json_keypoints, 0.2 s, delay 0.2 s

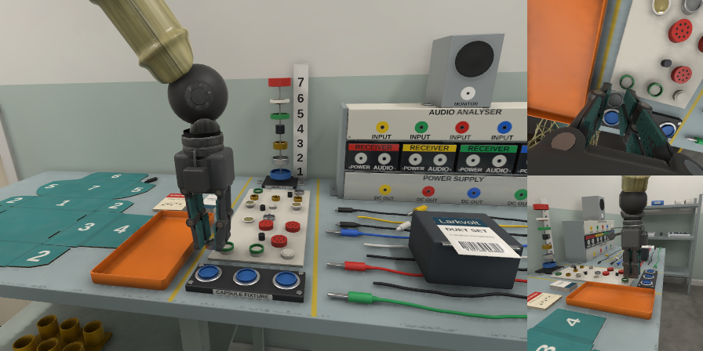R 485 -497 57, 0 -1 -100, -47 -88 1, 24. Base. Camera 5 -450 316, 91 -27 -31, -29 -96 -3
{"arm": {"points": [486.0, -496.3, 177.0, 495.6, -477.8, 56.8, 475.1, -516.6, 57.2]}, "base": [0.0, 0.0, 0.000]}

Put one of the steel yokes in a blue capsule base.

{"arm": {"points": [482.7, -494.6, 176.0, 491.5, -476.9, 55.8, 472.5, -514.2, 56.2]}, "base": [0.2, 0.0, 0.000]}
